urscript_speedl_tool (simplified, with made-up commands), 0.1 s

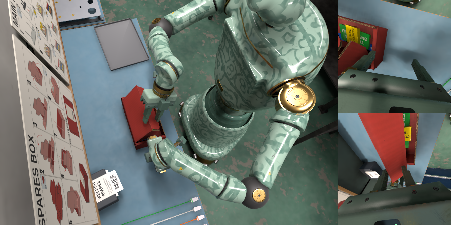R 30 840 329, -21 87 -44, 87 37 31, 38. L 49 929 219, -8 97 21, 33 23 -92, 100. Base. Camera 993, 10 92 39, 99 -11 0

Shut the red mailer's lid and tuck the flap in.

right: speedl(in_tool([0.004, 0.056, 0.012, 0.47, 0.01, -0.15]), a=5)
right: rq_move(169)
left: speedl(in_tool([0.000, 0.000, 0.000, 0.00, 0.00, 0.00]), a=5)
left: rq_move(23)
set_base([0.000, 0.000, 0.00])
